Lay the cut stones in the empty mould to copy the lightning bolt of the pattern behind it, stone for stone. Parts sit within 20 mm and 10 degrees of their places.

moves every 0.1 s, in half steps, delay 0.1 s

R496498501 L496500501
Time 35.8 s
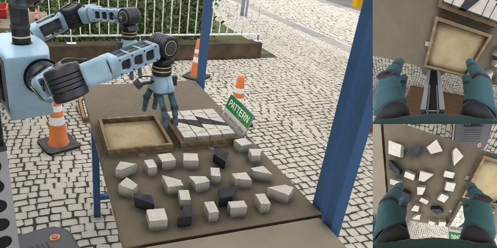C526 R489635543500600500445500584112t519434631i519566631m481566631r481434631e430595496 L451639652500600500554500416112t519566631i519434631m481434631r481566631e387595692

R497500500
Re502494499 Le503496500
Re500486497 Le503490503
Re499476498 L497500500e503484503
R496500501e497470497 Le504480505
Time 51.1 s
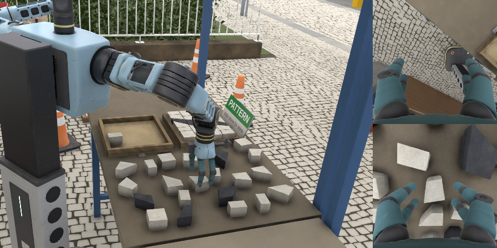C526 R526689540500600500528500404060t519462631i519539631m481538631r481462631e501589484 L376639691500600500580500440112t519566631i519434631m481434631r481566631e312601652

Rt500512500i500488500m500488500r500512500
Rt500512500i500488500m500488500r500512500
Rt500502500i500498500m500499500r500502500
Rt500500499i500496499m500494499r500506499
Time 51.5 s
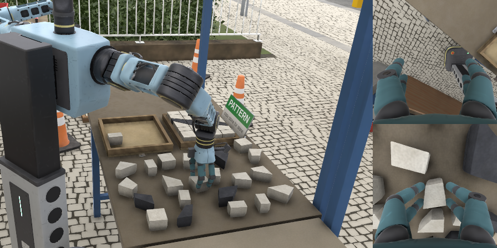C526 R526691541500600500528500404035t519475631i519527631m481530631r481470632e503589485 L376639691500600500580500440112t519566631i519434631m481434631r481566631e312601652

Rt500505498i500489497m500485496r500515496
Rt500512496i500480494m500476493r500524493
R499498498t500510497i500484494m500477493r500523493
R497486500i500486495
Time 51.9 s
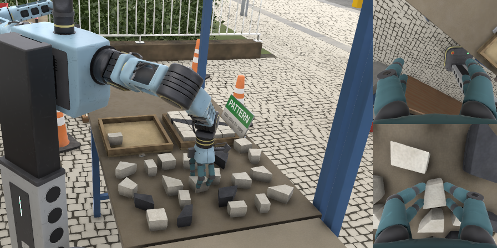C526 R526692540500600500528500404029t519477629i519522630m481529631r481471631e503589485 L376639691500600500580500440112t519566631i519434631m481434631r481566631e312601652

R497470503
R487444516
R475424539500502500500
R467428576
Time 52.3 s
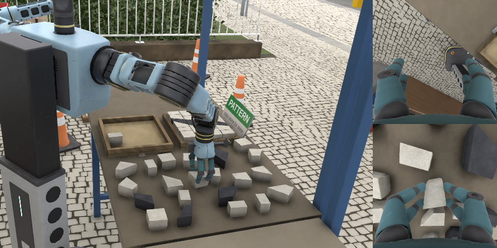C526 R524684543500600500528500404029t519477629i519522630m481529631r481471631e500587483 L376639691500600500580500440112t519566631i519434631m481434631r481566631e312601652

R465448612500504500500
R461472634500506500500
R456488641500508500500
R447496640500508500500
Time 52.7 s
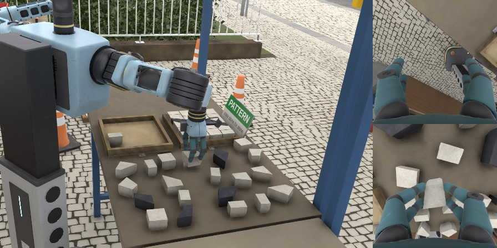C526 R517677564500600499525499403029t519477629i519522630m481529631r481471631e512596493 L376639691500600500580500440112t519566631i519434631m481434631r481566631e312601652

R438498635
R427498628503506500500
R419496625503506500500e556572636
R409498619503508500500e542564647
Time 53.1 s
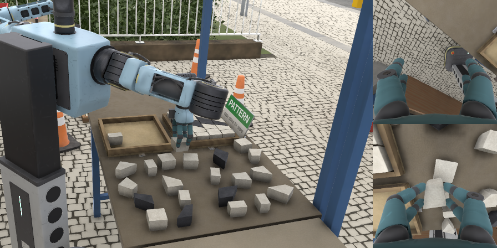C526 R505677587500600499521499402029t519477629i519522630m481529631r481471631e525610514 L376639691500600500580500440112t519566631i519434631m481434631r481566631e312601651

R403498614502508499500e528558653
R396498607502506499500e511554652
R390498599501506502500e495548650
R382500593501506502500e479544647
